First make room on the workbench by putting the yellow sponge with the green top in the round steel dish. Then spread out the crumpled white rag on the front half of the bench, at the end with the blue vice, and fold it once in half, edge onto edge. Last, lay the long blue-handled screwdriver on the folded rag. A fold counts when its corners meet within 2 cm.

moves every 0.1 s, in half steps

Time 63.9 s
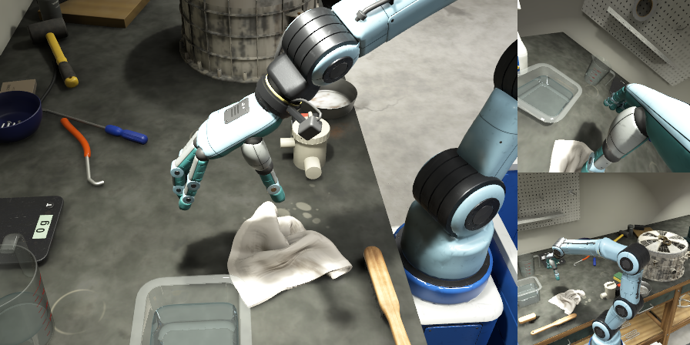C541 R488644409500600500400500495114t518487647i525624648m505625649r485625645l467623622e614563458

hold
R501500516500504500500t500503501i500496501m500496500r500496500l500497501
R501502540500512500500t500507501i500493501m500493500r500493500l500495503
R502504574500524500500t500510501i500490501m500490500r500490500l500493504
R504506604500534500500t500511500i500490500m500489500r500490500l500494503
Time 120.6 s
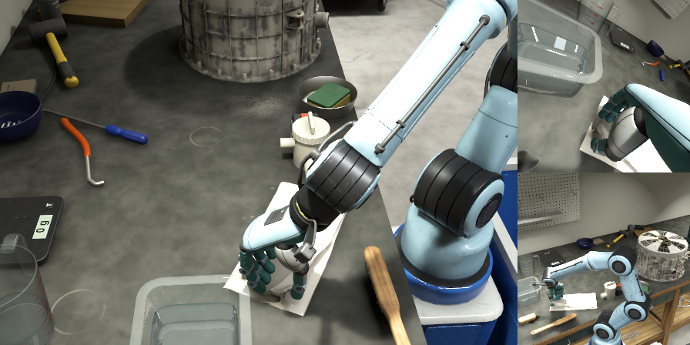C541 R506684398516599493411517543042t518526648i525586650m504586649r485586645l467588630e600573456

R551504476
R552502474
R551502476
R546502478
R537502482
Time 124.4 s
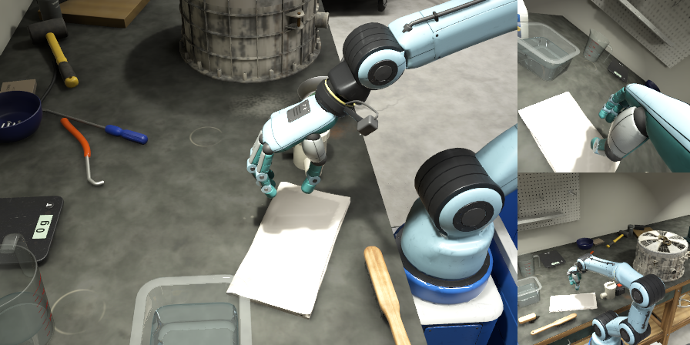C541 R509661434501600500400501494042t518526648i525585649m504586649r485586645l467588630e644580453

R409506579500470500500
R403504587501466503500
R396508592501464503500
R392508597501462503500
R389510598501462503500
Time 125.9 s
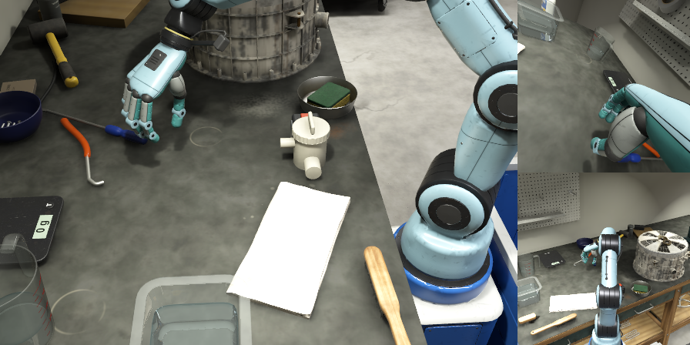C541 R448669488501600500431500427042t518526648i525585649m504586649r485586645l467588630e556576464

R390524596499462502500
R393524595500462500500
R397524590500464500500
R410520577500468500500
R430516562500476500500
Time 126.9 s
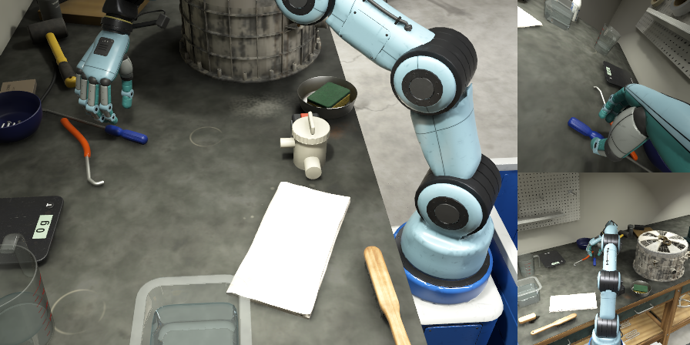C541 R421675512500600500459500409042t518526648i525585649m504586649r485586645l467588630e521596487

hold
R500518500
R499536502
R499554502
R499560502
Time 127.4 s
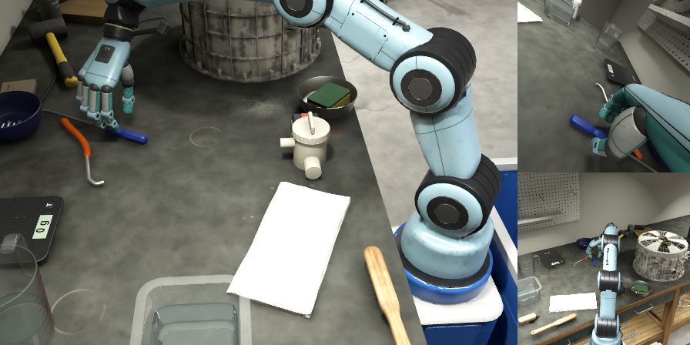C541 R421680512500600500458500409042t518526648i525585649m504586649r485586645l467588630e521598487

R499558502
R500554500
R499538502
R500522500
hold
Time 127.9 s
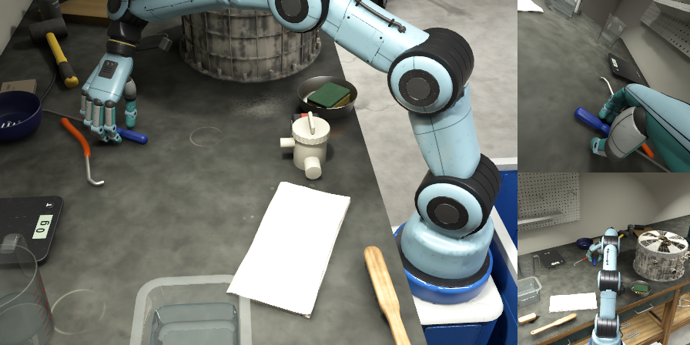C541 R421689513500600500458500409042t518526648i525585649m504586649r485586645l467588630e519601488

hold
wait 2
Rt500503500i500498500m500497500r500497500l500497500
Rt500504500i500496500m500496500r500495500l500496500
Rt500504500m500496500l500496500
Rt499504500i500497500m500496500r500495500l500495500
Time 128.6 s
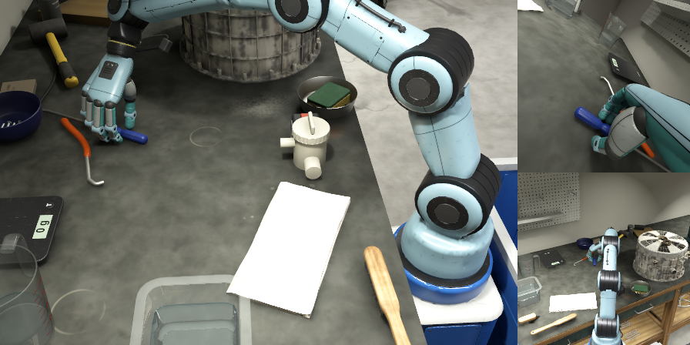C541 R421689512500600500458500409034t518530648i525581649m504582649r485582645l467585630e519601488

Rt499503500i500497500m500496500r500495500l500495500
Rt500503500i500497500m500496500r500495500l500494500
Rt500504500i500497500m500496500r500495500l501494500
Ri500497500m500496500r500495500l501494500
Rt500504500i500497500m500496500r500495500l500494500
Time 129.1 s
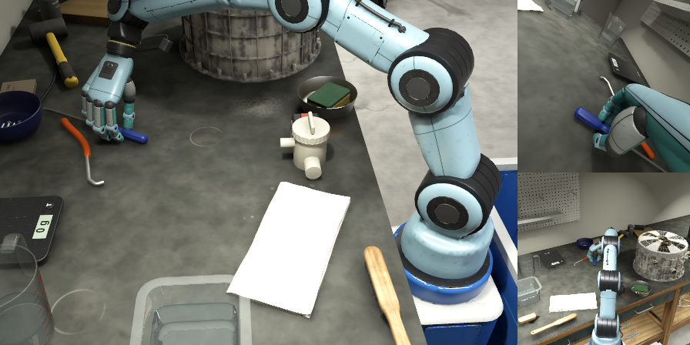C541 R421689512500600500458500409024t518535648i525577649m504576649r485574645l467575630e519601488

Rt500504500i500497500m500496500r500495500l500494500
Rt500504500i500497500m500496500r500495500l500494500
Rt500504500i500497500m500496500r500498500l500494500
Rt500499500i500496500m501500500r501500500l500494500
Rt500505499i500499500m500499500r501498499l500502500
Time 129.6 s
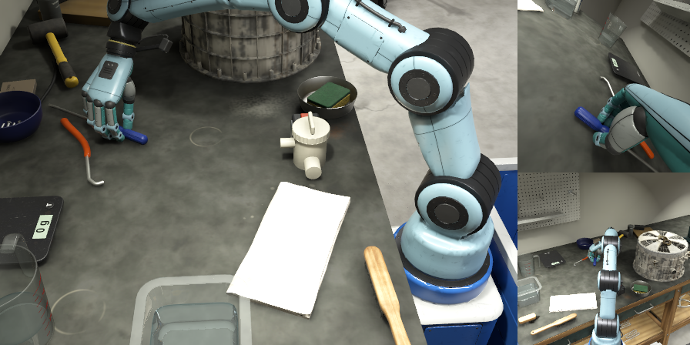C541 R421689512500600500458500409019t518536648i525574649m505572649r485571645l467566630e519601488

Rt501515495i500494498m500497498
Rt502526491i499490496m500494497r500497499
R500484500t502527490i499488496m501493497r500497499
R500458500t502525491i499487495m501492497r500496499
R501426498i500486495
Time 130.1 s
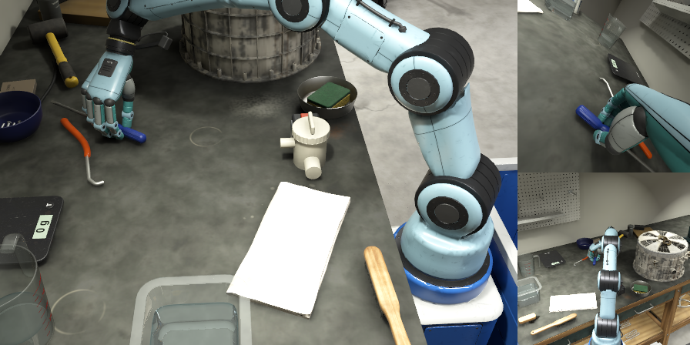C541 R421686513500600500458500409016t519540647i525574649m505572649r485569645l467571630e519600488

R504404497
R514400485500506500500t501524491
R530412465500516500500
R549434439500528500500
R568460417500538500500
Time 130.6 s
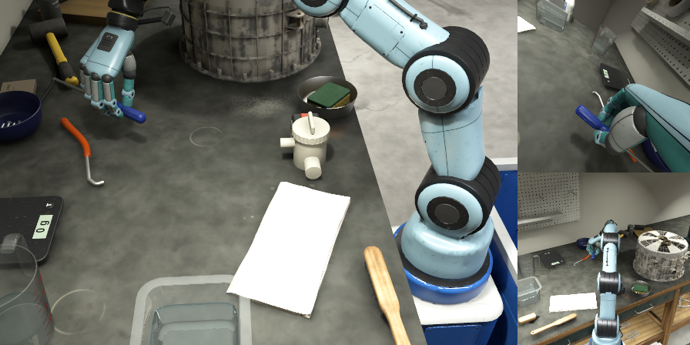C541 R425670507500600501450500413016t519540647i525574649m505572649r485569645l467571630e527591483

R581480399500546500500
R590490390500550500500
R595494384500552500500
R598496383499554502500
R598496383499554502500t500524491r501496498
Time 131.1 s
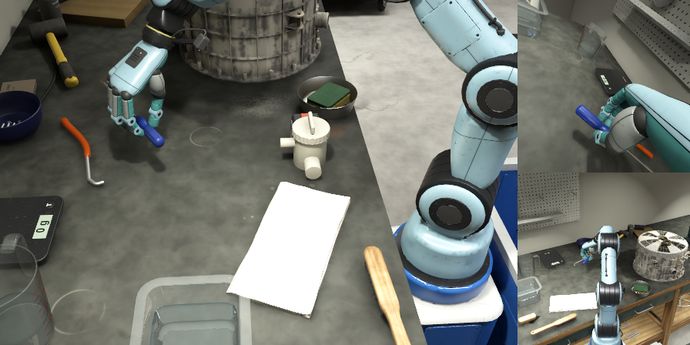C541 R443668485500600500424500435015t519540647i525574649m505572649r485569645l467571630e552577465

R598496383500554500500
R598496383498552499500
R596496382498552499500
R598496383500552500500
R596496382500554500500t499524491r500497499
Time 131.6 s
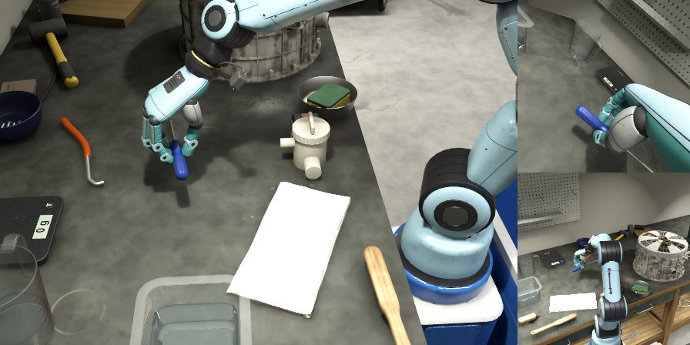C541 R461668463501600500406501466015t519540647i525574649m505572649r486569644l467571630e582570449

R592494387500552500500
R582494397499546502500
R575494407499542502500
R569496416498538499500
R565496420498536499500
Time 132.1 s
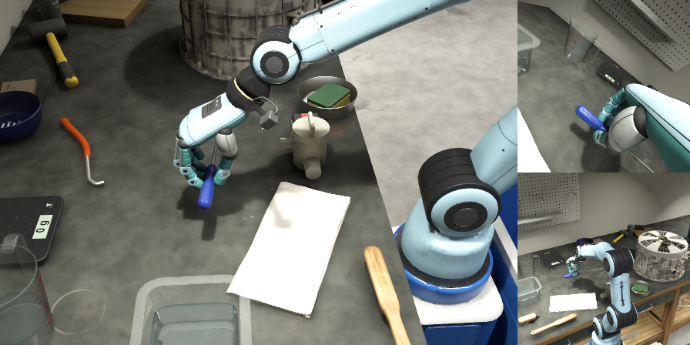C541 R477667443500600500400500495015t519540647i525574649m505572649r485569645l467571630e606568446

R561496423498534499500
R564498422500536500500e563530545
R566504418500538500500e551538555
R567510417500540500500
R567518417499534502500
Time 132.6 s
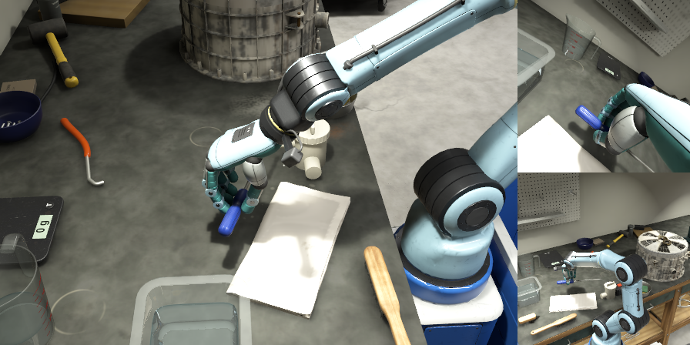C541 R489668428501600501402501519015t519540647i525574649m505572649r485569645l467571630e617573454

R566524418499526502500
R565534420499518502500
R564542422498512499500
R555544431498510499500
R545536444
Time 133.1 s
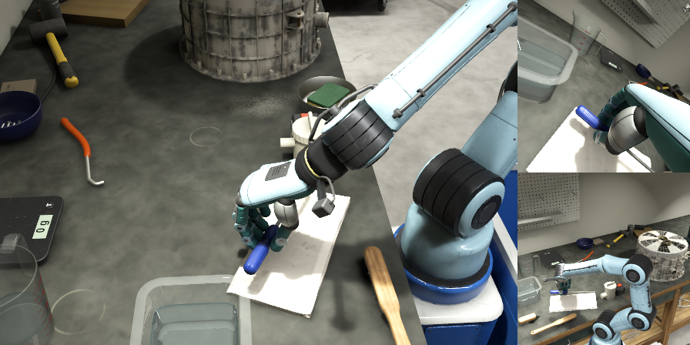C541 R501675413499600501405499530015t519540647i525574649m505572649r485569645l467571630e616577465

R531526464499506497500
R518514480
Rt498524491
hold
hold
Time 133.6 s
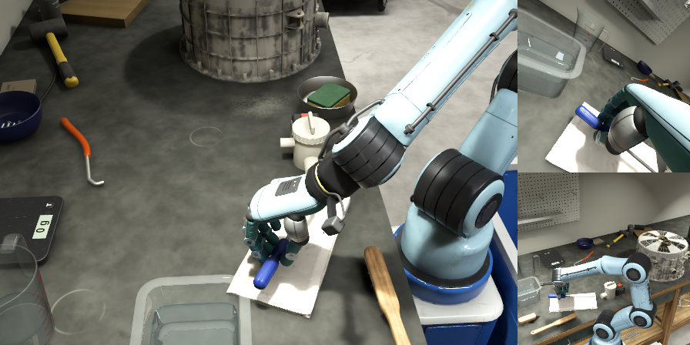C541 R504677409500600500405500532015t519540647i525574649m505572649r485569645l467571630e613577466

R500500500
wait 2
R500516500500496500500
R500534500500492500500
R500548500500488500500
R500550500500488500500
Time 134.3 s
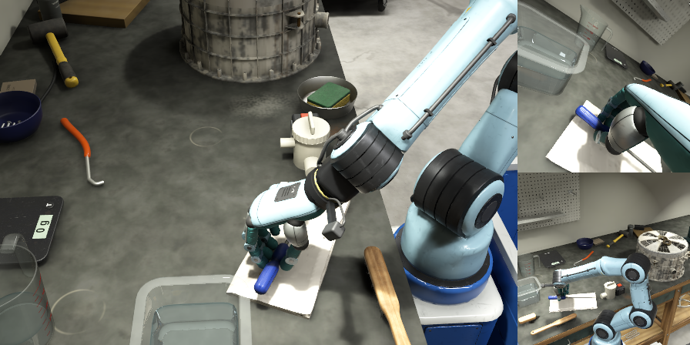C541 R504681409500600500404500529015t518540647i525574649m505572649r485569645l467571630e612578465

R500536500500490500500
R500520500
hold
hold
hold
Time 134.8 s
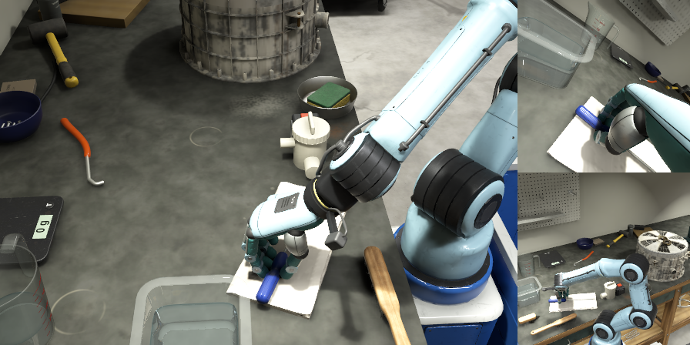C541 R504686409500600500403500525015t518540647i525574649m505572649r485569645l467571630e611578464

hold
R500500500t499512497i499493498m500496499r500498499
Rt501500500i500499500m500499500r500499500
Rt500499500i500501500m500501500r500501500l500501500
hold
Rt499500500i500501500m500502500r500502500l500502500
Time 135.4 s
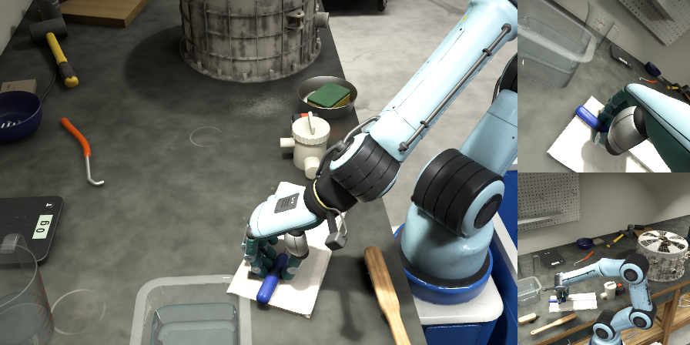C541 R504686409500600500403500525020t519537648i525575649m505573649r485570645l467571630e611578464

Ri500501500r500502500l500502500
Rt500496500i500505500m500505500r500506500l500506500
Rt499491499i500509500m500509500r500511500l501509500
Rt499489500i500511500m500511500r500511500l501510500
Ri500507500r500510500l500511500
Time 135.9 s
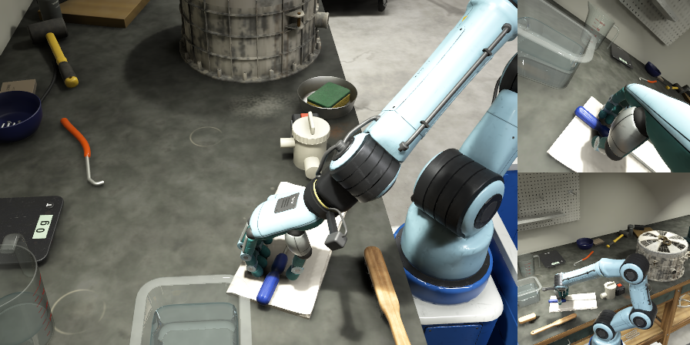C541 R504686409500600500403500525039t518528648i525586649m505584649r485582645l468582630e611578464

Ri500502500
Rt500499500i500499500
R500486500
R500458500
R500426500
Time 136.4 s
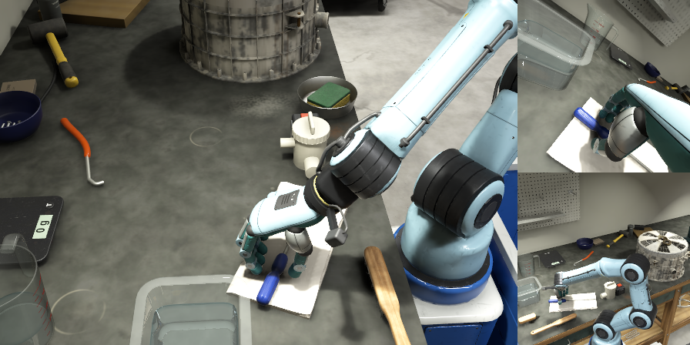C541 R504683409500600500403500525042t517526648i525586649m505586649r485586645l467588630e612578464

R499400502
R494384508
R487372518500500500500
R481366526
R476366533
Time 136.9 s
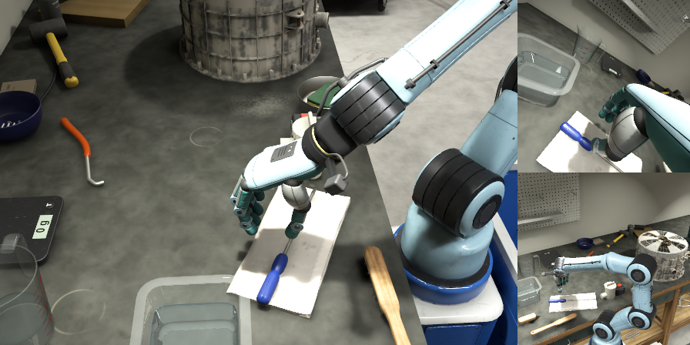C541 R502660412500600500403500525042t517526648i525586649m505586649r485586645l467588630e619576468

R476380533
R480402528
R486432520
R492460512
hold
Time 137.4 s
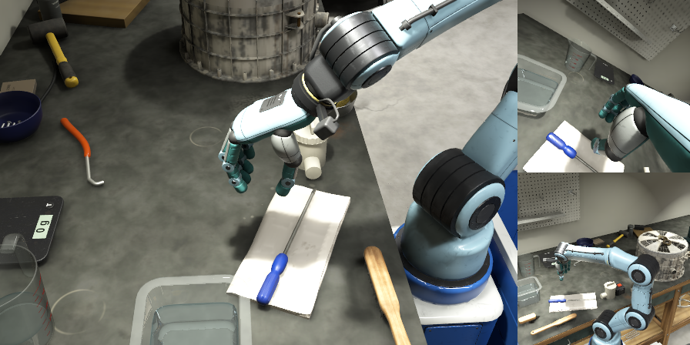C541 R499644416500600500403500525042t517526648i525586649m505586649r485586645l467588630e623573467

R499492502
hold
hold
hold
hold
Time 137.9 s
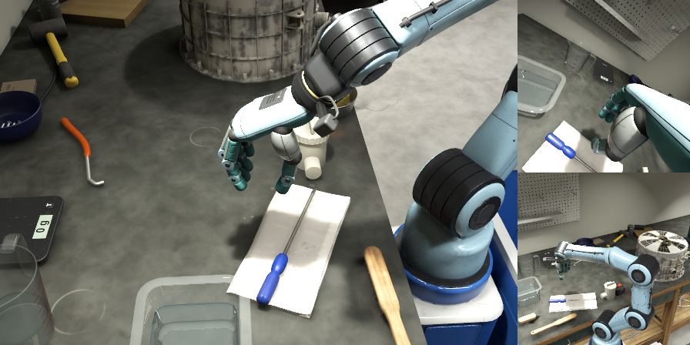C541 R499643416500600500403500525042t517526648i525586649m505586649r485586645l467588630e623573466

hold
hold
hold
hold
hold
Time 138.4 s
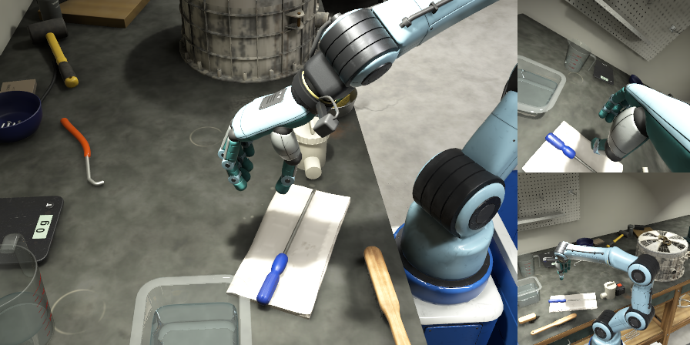C541 R499643416500600500403500525042t517526648i525586649m505586649r485586645l467588630e623573467

done
